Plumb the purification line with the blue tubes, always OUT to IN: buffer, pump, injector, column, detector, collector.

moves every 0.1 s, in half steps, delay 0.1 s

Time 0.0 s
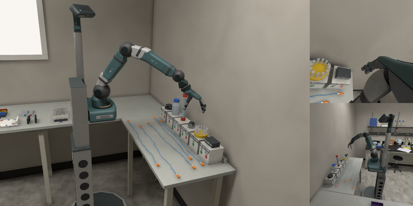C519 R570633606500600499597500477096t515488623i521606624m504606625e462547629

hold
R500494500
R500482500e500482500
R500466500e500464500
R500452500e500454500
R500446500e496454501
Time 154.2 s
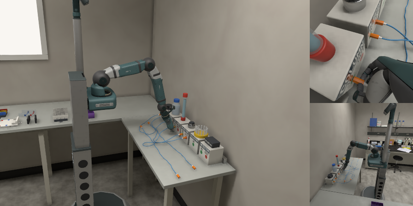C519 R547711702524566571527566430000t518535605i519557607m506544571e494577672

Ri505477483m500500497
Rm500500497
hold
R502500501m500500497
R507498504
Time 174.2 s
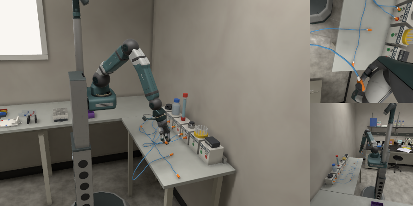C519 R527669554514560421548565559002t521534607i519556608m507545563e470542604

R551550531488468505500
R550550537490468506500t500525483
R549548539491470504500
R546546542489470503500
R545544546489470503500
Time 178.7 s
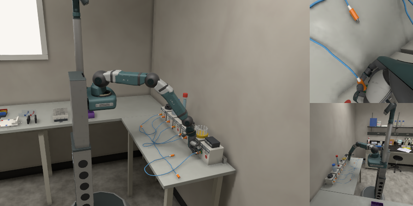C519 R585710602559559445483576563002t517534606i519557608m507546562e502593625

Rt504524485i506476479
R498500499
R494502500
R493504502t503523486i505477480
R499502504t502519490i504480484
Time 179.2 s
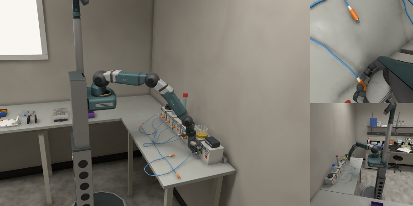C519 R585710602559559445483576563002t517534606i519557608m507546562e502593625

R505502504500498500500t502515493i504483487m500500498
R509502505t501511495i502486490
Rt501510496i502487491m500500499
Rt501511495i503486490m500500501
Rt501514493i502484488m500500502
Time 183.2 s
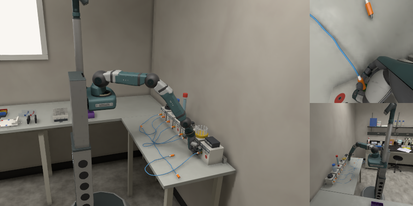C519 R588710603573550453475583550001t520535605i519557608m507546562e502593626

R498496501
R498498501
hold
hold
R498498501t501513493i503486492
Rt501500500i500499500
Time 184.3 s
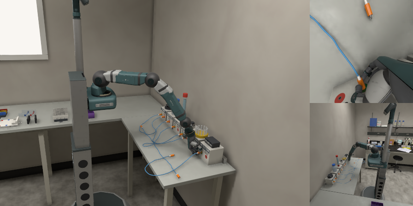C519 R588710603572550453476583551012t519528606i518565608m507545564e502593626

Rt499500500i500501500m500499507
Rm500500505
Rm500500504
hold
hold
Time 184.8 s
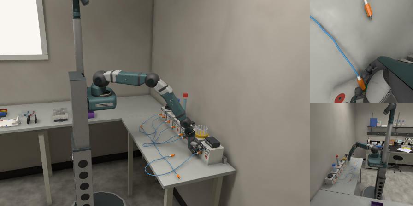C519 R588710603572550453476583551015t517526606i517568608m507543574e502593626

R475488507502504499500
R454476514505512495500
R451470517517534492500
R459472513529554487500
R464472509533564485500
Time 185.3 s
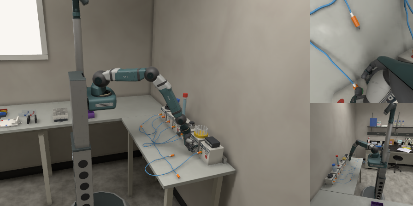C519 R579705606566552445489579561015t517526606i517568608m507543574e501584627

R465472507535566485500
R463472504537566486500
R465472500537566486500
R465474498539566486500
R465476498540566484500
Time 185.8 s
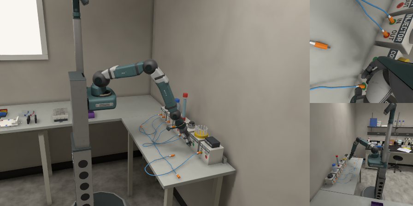C519 R569698606536565433541553574015t517526606i517568608m507543574e498572627

R463478498540566484500
R461482497540564484500
R460488495540564482500
R458492494540564482500
R458498494542562483500
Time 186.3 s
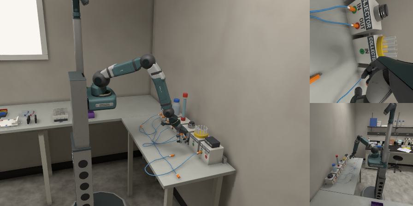C519 R557695606511585448586519548015t517526606i517568608m507543574e494563624

R457506492542562483500
R459510492543562481500
R459514492543560479500
R459520490543560479500
R459524490544560477500
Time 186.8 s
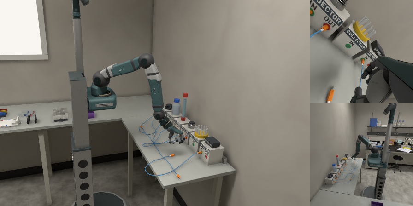C519 R546697606506598481600493496015t517526606i517568608m507543574e492561620

R461528491544558477500
R460530493544558475500
R462534493546556476500
R466536495547556474500
R472540496547552474500
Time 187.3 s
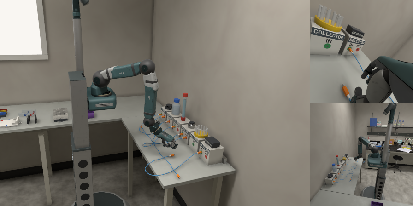C519 R537705605527595514580487441015t517526606i517568608m507543574e494570614

R480542498544548475500
R490538499540540478500
R498530499530530482500
R500516500517516490500
R500506500
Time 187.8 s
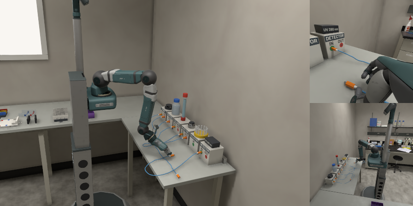C519 R534714606553579531550500414015t517526606i517568608m507543574e497587610

hold
hold
R514508502500498500500
R529518506500496500500
R533528507500496500500
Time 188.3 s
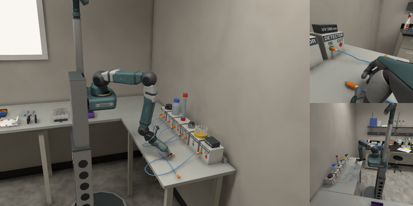C519 R537716607553579532551500414015t517526606i517568608m507543574e497588611

R529534506500496500500
R518534503
R508528502
R502516501
Rt500504501i500496501
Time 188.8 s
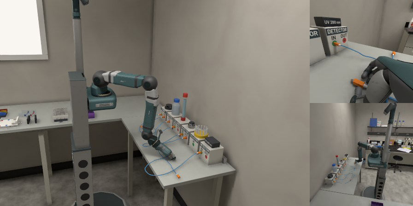C519 R542722607553579533553500415015t518526606i518568607m507543574e498595613

hold
Ri500496501
Rt499503500i500496500
R497510503i500496501
Rt499503500i500496501
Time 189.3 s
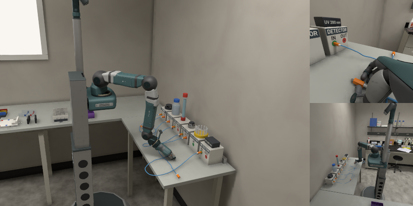C519 R542722607553579533553500415009t519530606i518563607m507543574e498595612

Rt498503500i500496501
Rt498503500i500496501
Rt498503500i500496501
Rt499503499i500497499
Rt500513493i502488493m500500498
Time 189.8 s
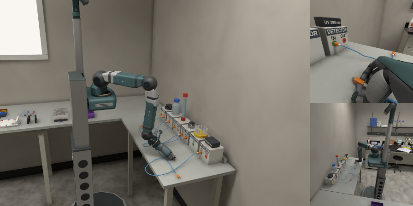C519 R542722607553579532553500415004t519532607i519559608m507543574e498595612

Rt501522486i504481486m500500497
Rt502524485i505479485m500500497
R499502504t502524486i505478486m500500497
R499494504t503522487m500500497
R499484502500500500500t503522487i505478485m500500497
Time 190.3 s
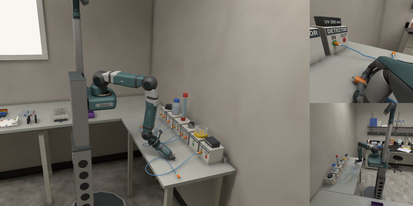C519 R542722607552579533553500415000t518536604i519558607m507544570e498595613

R500472500t503521487i505479485m500500497
R494462498t502517490i504482488m500500497
R490458497500502500500t501513493i503485491m500500497
R489464495t501509495i502488493m500500497
R491472495t501509496i502489494m500500497
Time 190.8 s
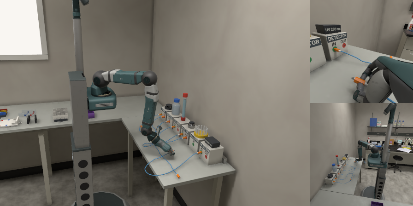C519 R540714607552579532552500415000t518535605i519557607m507544565e498587612

R494484498m500501498
hold
hold
hold
R494472507508504502500
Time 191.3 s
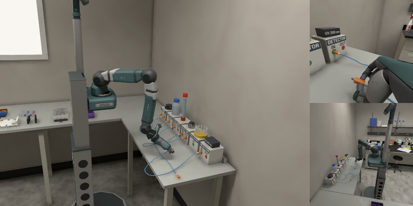C519 R539711606553579532552500415001t518535606i518557607m507545562e497584612

R488446520517508505500
R488436549523508508500t502512494i502488492
R493442577526504510500t502510495i502489493
R500452596526500511500t502512494i500488492
R502464604525498513500t504514493i498486491
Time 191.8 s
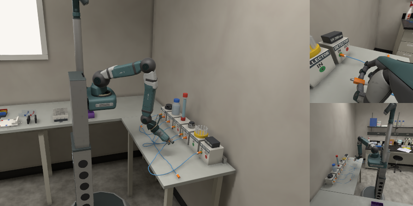C519 R537697621549575545547521414001t517535605i520557607m507545562e494565622

R502476609523496513500t504517491i502484489
R504488611523496515500t504519489i502482487
R503498613520498516500t504521487i503480485
R503504613520498518500t505523485i505478483
R501514613518498518500
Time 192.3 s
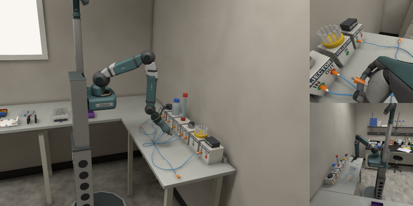C519 R537694647539571559545541421001t518535605i519557607m507545562e493559637

R502528611515500519500i505479484
R503542605513502518500
R507552600511504520500
R520554589509506519500
R536550577508508517500
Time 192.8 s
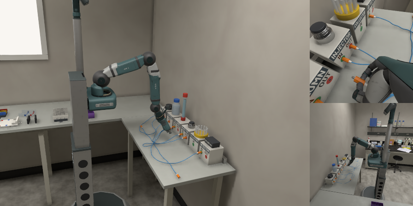C519 R538703675528568567534558426000t519536605i519557607m507545562e494564656

R544538556505508512500
R544526535
R529512516
R512502503500500500500t503521488i505479485
Rt502517491i504482488m500501499
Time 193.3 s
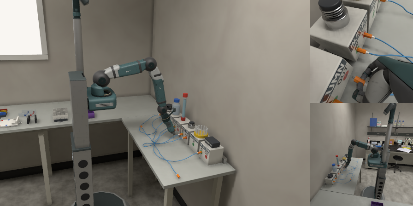C519 R547711686525568568527563427000t519536605i519557607m507545562e496574663

Rt501513494i503485491m500501498
Rt501509496i502489493
R502500501498496501500t501509496m499500500
R506502502498494501500m500500501
R508502502495492503500
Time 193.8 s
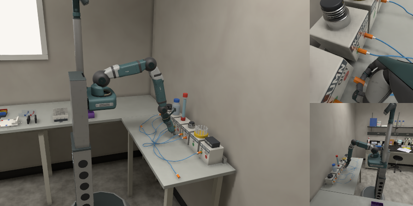C519 R548711686524569568528562427002t519534606i519557607m506545561e496575663

R508502502495490503500
R511500505
R513500506
R511500505
R510500503
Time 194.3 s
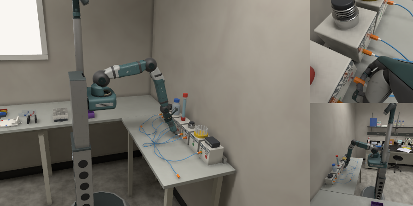C519 R550711687520571568531561427002t519534606i519557607m507546562e497576663

R506498502
R504498501500500500500t502512495i502489493m500500501
Rt502514493i503486491
Rt503517491i504484489
Rt503520488i504481486
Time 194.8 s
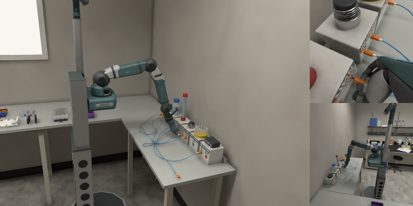C519 R551711687520571568530561427002t519535605i519557607m507546562e497576663

R506498502504506493500t503522487i505479484
R510498503511514484500t503523486i505478483
R512498503513516483500
R513496506510512486500
R518494509507506491500
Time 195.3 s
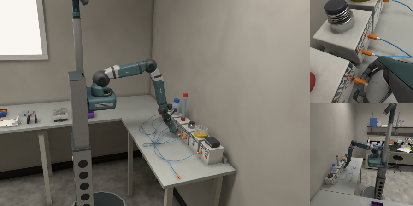C519 R552711688532564570530564429001t517536605i519557607m507546563e497578664

R526490511
R531486515
R535484516t504522485i505478483
R535488516
R528492512
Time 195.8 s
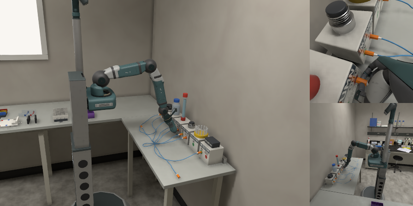C519 R554711689534563570529564429000t515537603i518559608m507546563e497578664

R523488508
R522488510
R521490512
R520492512
R511496505
R501500496501500496500
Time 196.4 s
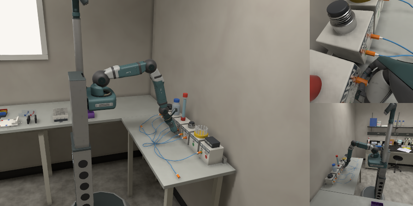C519 R555711689534562570529564429000t515538603i518559607m507546563e497578664

R495500495
R495500495
R495500495
hold
hold
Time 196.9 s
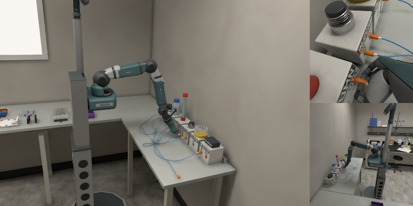C519 R554711689535562571530564429000t517537604i519558608m507546563e497578664

R497500497t502512494i502487493
Rt499500500i500499500
Rt500498500i499502500
R499500498500500500500t500496501i499504499
Rt500491501i499509499m500499503
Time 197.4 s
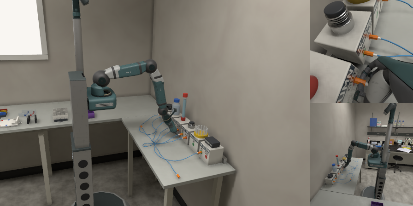C519 R554711688535562571530564429004t517534606i519560608m507546563e497578664

R498500499t500490501i498508499m500498507
Rt500493501i498505500m500498507
Rt500498500m500499507
Rm500500505
Rt500501500m499500503
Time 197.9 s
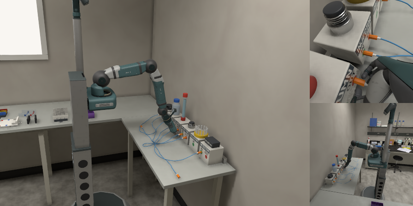C519 R553711688535562571530564429016t517525607i517568608m507543571e497578664

Rm499500503
Rm499501504
Rm500501504
Rm500501504
hold
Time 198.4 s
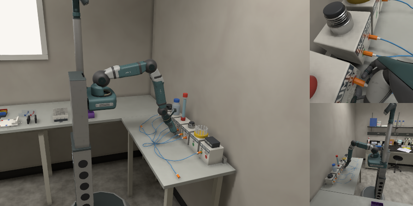C519 R553711688535562571530564429016t517525607i517568608m506543574e497578664

R495490495
R487470482498500499500
R477450462493494496500m500500499
R470436444486480490500
R464436429479472488500m500500498
